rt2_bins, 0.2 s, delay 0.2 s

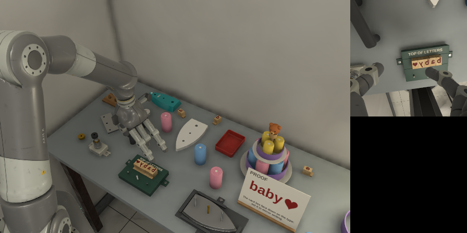R 447 263 129, 1 -5 -100, 14 -99 5, 79, tips 0 -61 176, 30 125 157, 0 42 172, -30 125 157. Base. Camera 141 -470 996, 39 60 -70, 80 -59 -5

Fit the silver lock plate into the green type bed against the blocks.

0 128 140 127 127 127 185 158 128 133 123 128 128 128 128 126 124 128 128 128 128 128 128
